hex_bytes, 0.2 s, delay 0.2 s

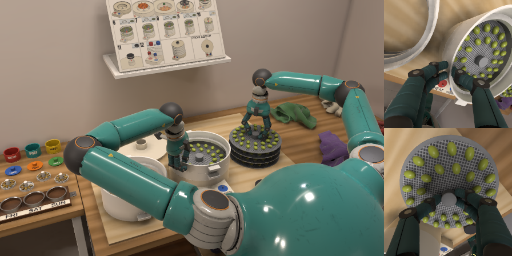R 260 769 1221, 0 100 1, 93 0 -38, 25, tips 0 -21 146, 12 21 147, -12 21 147. L -21 748 985, 14 96 24, 52 -28 81, 0, tips 0 9 145, 12 -7 146, -12 -6 146. Base. Camera 874, 1 52 85, 100 -1 0

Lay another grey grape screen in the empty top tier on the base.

800800800800800800EFE8008247E58007E67F18007E77E67FD8067EE800800800EC180083A8038007C88008007C8801800800800
